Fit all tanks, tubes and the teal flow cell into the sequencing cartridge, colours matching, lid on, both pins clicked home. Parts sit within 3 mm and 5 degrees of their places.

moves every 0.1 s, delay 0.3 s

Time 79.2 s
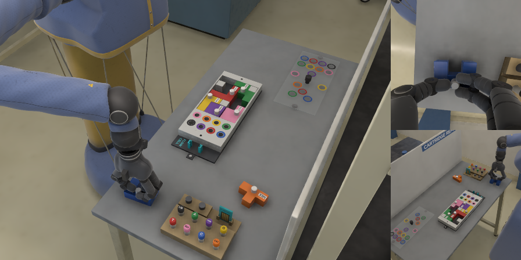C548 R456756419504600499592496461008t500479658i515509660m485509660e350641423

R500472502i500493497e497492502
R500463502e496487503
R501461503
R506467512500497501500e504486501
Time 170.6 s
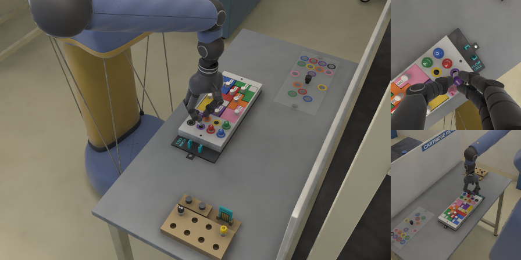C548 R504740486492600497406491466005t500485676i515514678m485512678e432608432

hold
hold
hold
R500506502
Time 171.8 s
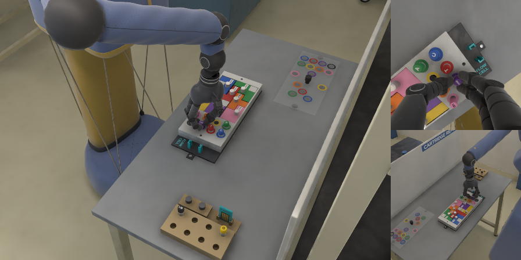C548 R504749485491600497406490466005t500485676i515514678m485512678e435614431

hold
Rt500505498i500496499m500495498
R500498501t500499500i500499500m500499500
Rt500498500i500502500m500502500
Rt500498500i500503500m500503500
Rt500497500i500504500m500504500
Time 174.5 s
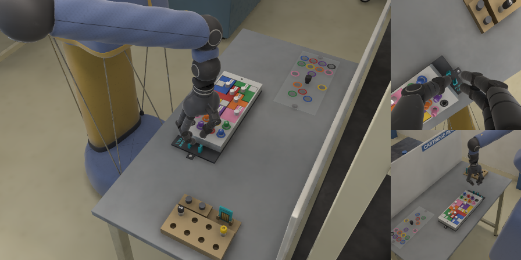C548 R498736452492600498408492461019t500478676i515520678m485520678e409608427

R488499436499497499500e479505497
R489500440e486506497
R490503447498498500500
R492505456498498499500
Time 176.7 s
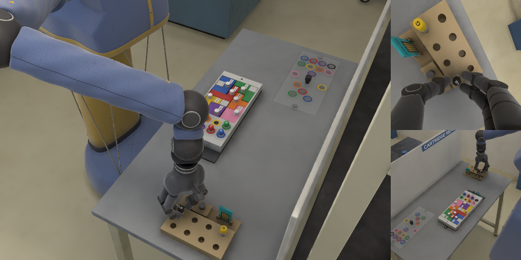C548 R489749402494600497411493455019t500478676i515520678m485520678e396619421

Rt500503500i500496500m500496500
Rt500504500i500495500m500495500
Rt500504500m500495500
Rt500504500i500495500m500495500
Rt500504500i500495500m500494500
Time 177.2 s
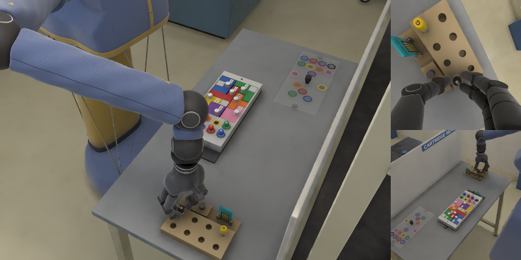C548 R489749402494600497411493455018t500479676i515520678m485519678e396620421

Rt500499500i500495500m500499499
Ri500495500m500500499
Rt500503499i500499499m500496498
Rt500509497i500498498m500493498
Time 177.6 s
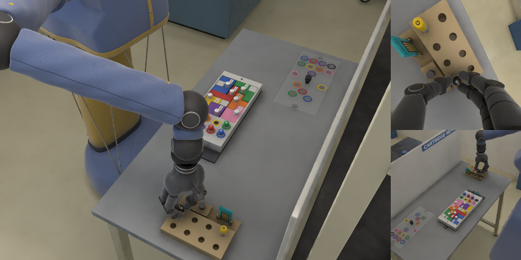C548 R489749402494600497411493455009t500483677i515513678m485514679e396619421

Rt500511496i500497498m500492498
R500496501i500496498
R500486501t500508497i500495498
R500475502m500492497
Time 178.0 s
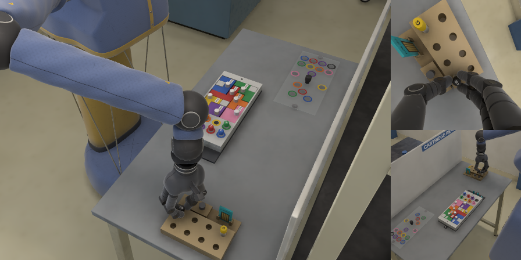C548 R489749402494600497411493455007t500483676i515512678m485513678e396620421

R500467502
R500465503
R501467508
R501472518
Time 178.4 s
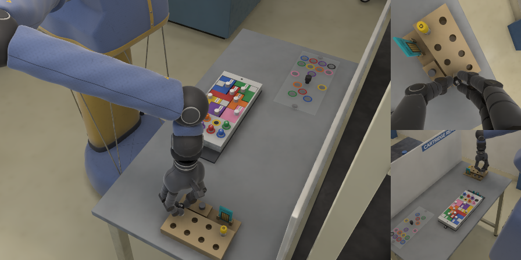C548 R489743402494600497411493455006t500484676i515512677m485514678e394616422

R503479534t500509497i500494498m500490497
R504486550e503491503
R506492560t500510496e507492503
R506496565t500511496i500494498m500490496e510495502
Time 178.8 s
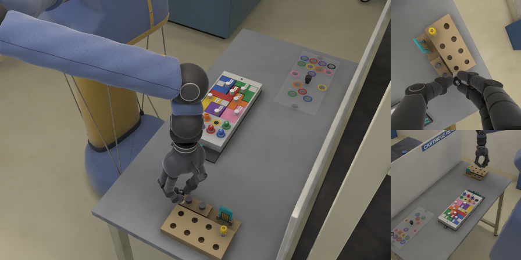C548 R489731405494600497411493455006t500484676i515512677m485514678e392612424

R505499569e514497502
R506499571e518496502
R506499573e523496503
R506499572e527496504
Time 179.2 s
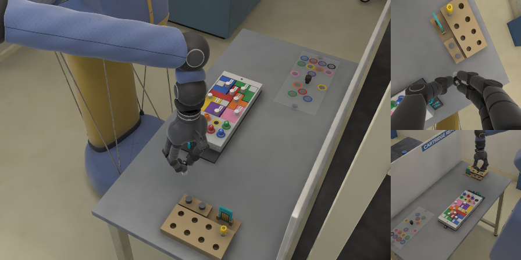C548 R491727433494600496411493455005t500484676i515511677m485513679e395607426

R505501570e530496505
R506502567e533497506
R506505560e534500506
R504509552e533503506
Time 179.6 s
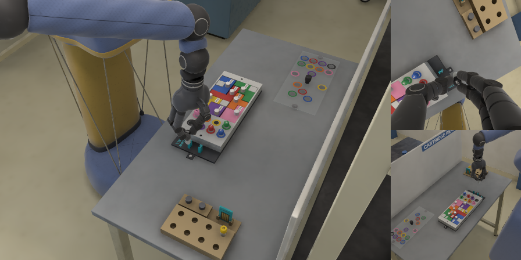C548 R493727459494600495411493455005t500484676i515511677m485513679e404604427

R503515537
R502520523
R500520511
R500516504
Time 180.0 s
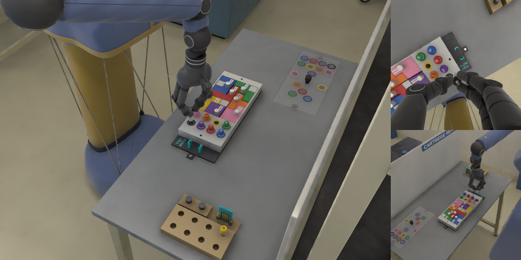C548 R495730484494600495411492455005t500484676i515511677m485513679e419602431

R500508501
hold
hold
hold
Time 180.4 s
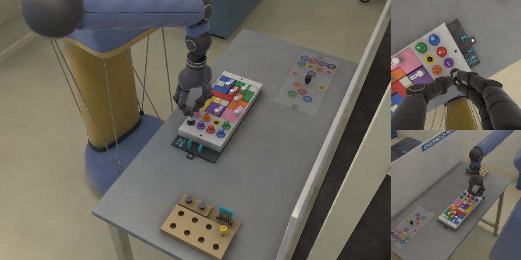C548 R496739490494600497411493455005t500484676i515511677m485513679e426608430

hold
hold
R500500501501500501500
R501501501502500502500
R501502501502500502500
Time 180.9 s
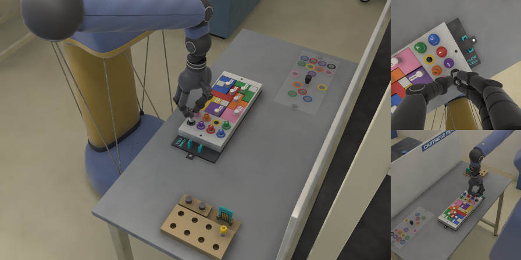C548 R496739490494600497411493455005t500484676i515511677m485513679e426608430

R501504502502500502500
R500505502
R500506501
hold
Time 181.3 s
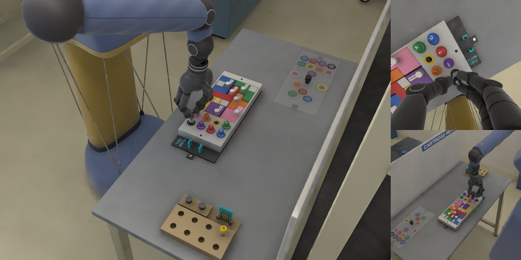C548 R496740490491600500411492455005t500484676i515511677m485513679e427610430

hold
hold
R500506502
R500513502
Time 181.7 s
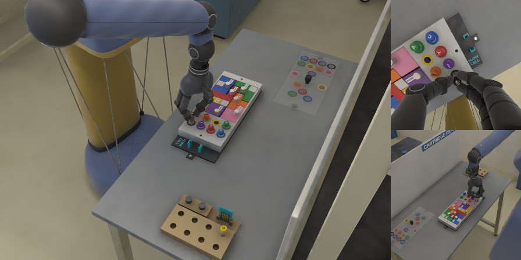C548 R496742490491600500411492455005t500484676i515511677m485513679e427611429

R500514501e504510498
R500511501e502507498
hold
R500501502
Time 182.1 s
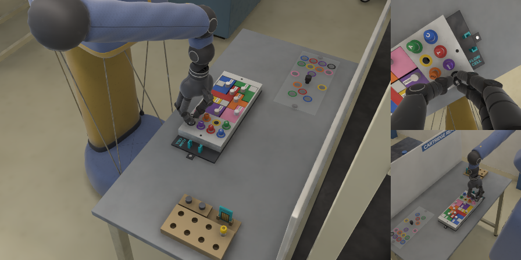C548 R496746490490600500411492455005t500484676i515511677m485513679e428613429

hold
hold
Rt500508497i500496499m500491497
R500498501t500503499i500499500m500497499
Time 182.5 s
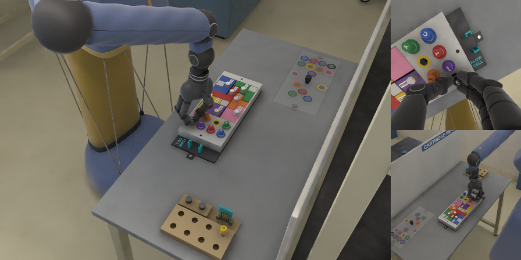C548 R496748490491600500411492455005t500485676i515511677m485513679e430615429

Rt500499500i500501500m500501500
Rt500498500i500502500m500502500
Rt500497500i500503500m500503500
Rt500496500i500505500m500504500
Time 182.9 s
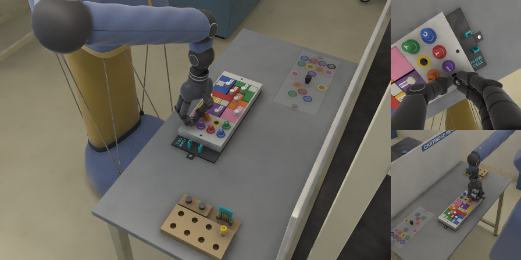C548 R496748490491600500411492455006t500484677i515512678m485514679e429615429

Rt500495500i500507500m500506499
Rt500498500i500506500
Rt500499500m500502499
hold
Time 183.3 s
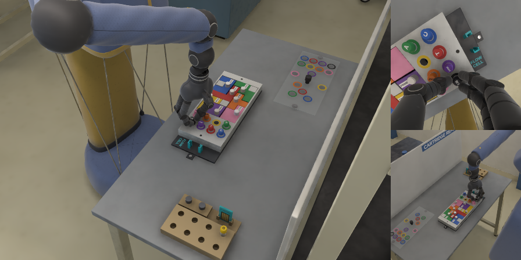C548 R496748490491600500411492455014t500480677i515515678m485517679e429615429

hold
R500498502
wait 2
R500496501
R499487501
R500477501
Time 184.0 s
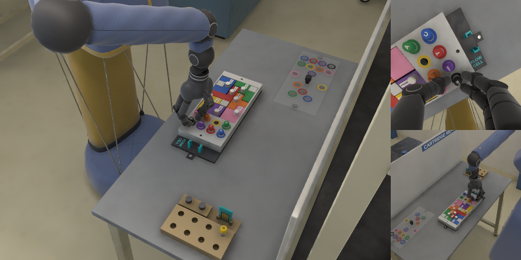C548 R496748490491600500411492455020t500478677i515520678m485521678e429614429

R501472497
R502472489e484485501
R506479472500499500500e480489499
R510485455500498500500e478495497
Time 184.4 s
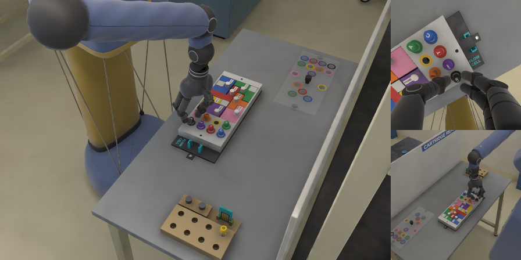C548 R496742490491600500411492454020t500478677i515520678m485521678e426610430

R512492444499498500500e479500495
R513494439499498499500e482503495
R513497437499497499500e486505495
R514498436498497499500e490505496
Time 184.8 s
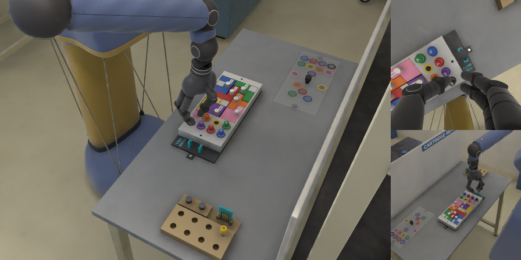C548 R499734475491600500412492453020t500478677i515520678m485521678e417606429

R514499434498498499500e496505498
R514498435498498499500
R514498435498497499500
R514499436497497499500
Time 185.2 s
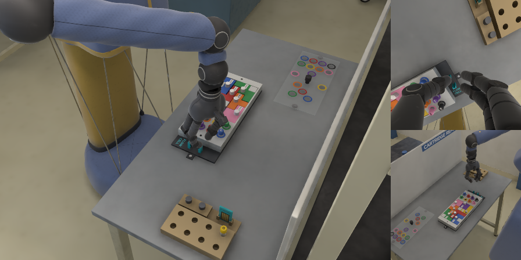C548 R505733447492600500414493450020t500478677i515520678m485521678e413608427

R514499435497498499500e514504501
R514499437498498499500
R513501441498498499500
R512505446497498499500
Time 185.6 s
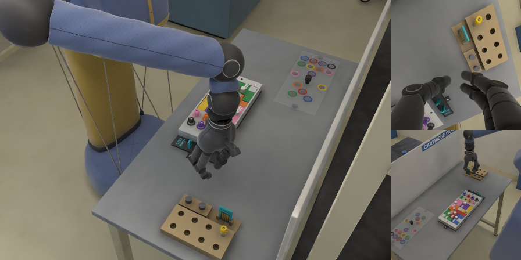C548 R511733418493600499416493447020t500478677i515520678m485521678e416609427

R509510455497498499500
R507513467498498499500
R504515482
R502512495
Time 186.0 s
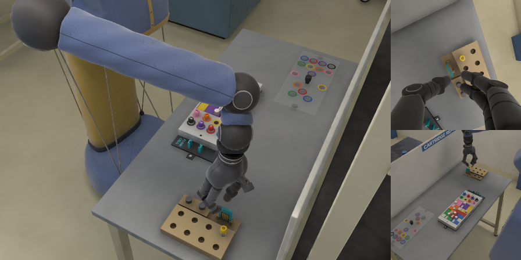C548 R516734395494600498417493445020t500478677i515520678m485521678e422612428

R501507502
hold
hold
hold
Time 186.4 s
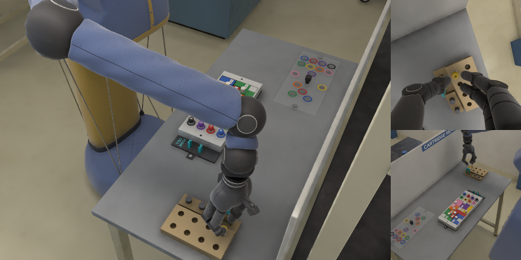C548 R518740386494600497418493443020t500478677i515520678m485521678e426617427

R500499501
hold
hold
hold
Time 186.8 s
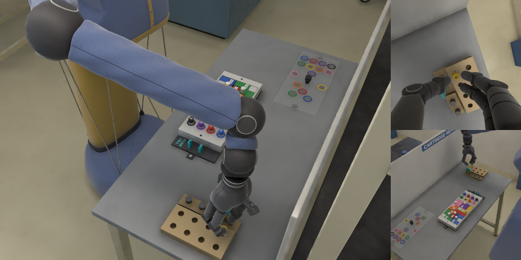C548 R518741386494600496418493443020t500478677i515520678m485521678e426617427

R499507502
R499517502e504518496
R499520502e503524494
R500515501e503521495
R500506501
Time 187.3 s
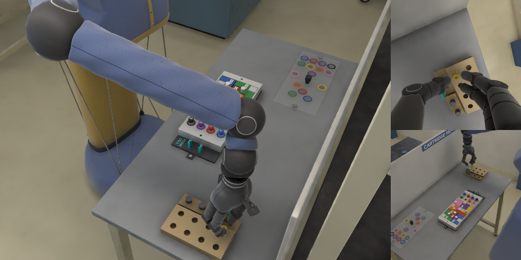C548 R518744386494600496418493443020t500478677i515520678m485521678e427620426

hold
hold
hold
Rt500505500i500496500m500496500
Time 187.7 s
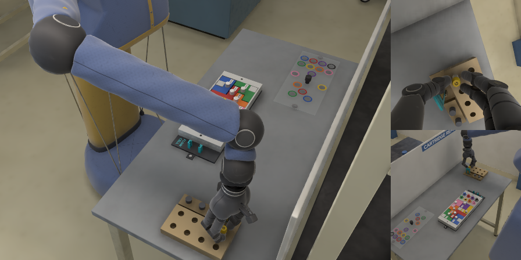C548 R518750386494600496418493443020t500478677i515520678m485521678e426624425

Ri500495500
Rt500505500m500496500
R500498502t500505500i500495500m500495500
Rt500501500i500495500
